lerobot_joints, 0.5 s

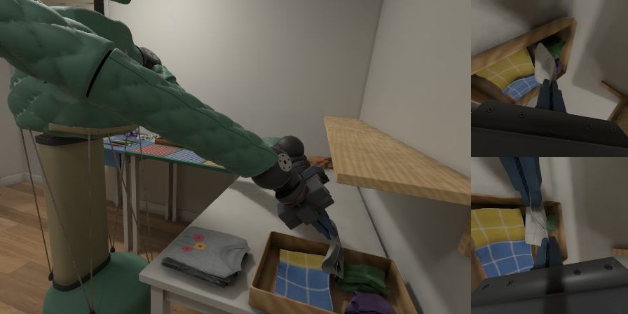R joints 92 46 -118 86 -124 21 -32, 994 -299 926, 68 28 -68, 69 7 72, 3. L joints 51 3 -51 72 -145 54 112, 978 -217 922, 55 -52 -65, 65 -23 73, 3. Torso joints 756. Base. Camera 931 -849 1213, -29 92 -25, 94 32 8
{"right_j1.pos": 92.0, "right_j2.pos": 45.8, "right_j3.pos": -118.4, "right_j4.pos": 86.1, "right_j5.pos": -123.9, "right_j6.pos": 20.9, "right_j7.pos": -31.9, "right_grip.pos": 3, "left_j1.pos": 50.7, "left_j2.pos": 3.3, "left_j3.pos": -51.5, "left_j4.pos": 71.6, "left_j5.pos": -144.6, "left_j6.pos": 53.7, "left_j7.pos": 111.9, "left_grip.pos": 3, "t1.pos": 755.8, "forward.pos": 0.0, "left.pos": 0.0, "turn_left.pos": 0.0}

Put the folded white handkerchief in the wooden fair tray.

{"right_j1.pos": 89.5, "right_j2.pos": 45.6, "right_j3.pos": -117.2, "right_j4.pos": 85.2, "right_j5.pos": -125.9, "right_j6.pos": 20.8, "right_j7.pos": -31.2, "right_grip.pos": 0, "left_j1.pos": 49.4, "left_j2.pos": 3.1, "left_j3.pos": -51.8, "left_j4.pos": 70.5, "left_j5.pos": -145.2, "left_j6.pos": 52.4, "left_j7.pos": 111.4, "left_grip.pos": 0, "t1.pos": 755.9, "forward.pos": 0.0, "left.pos": 0.0, "turn_left.pos": 0.0}
